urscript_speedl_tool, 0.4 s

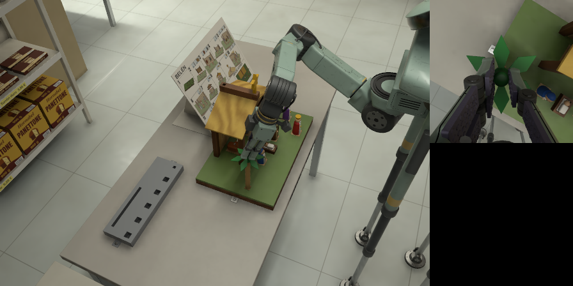R 41 921 788, -34 94 -3, -7 0 100, 16. Base. Camera 1142, -5 74 67, 100 7 0

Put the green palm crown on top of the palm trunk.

speedl(in_tool([-0.002, -0.001, 0.009, 0.00, 0.00, 0.00]), a=5)
rq_move(254)
set_base([0.000, 0.000, 0.000])
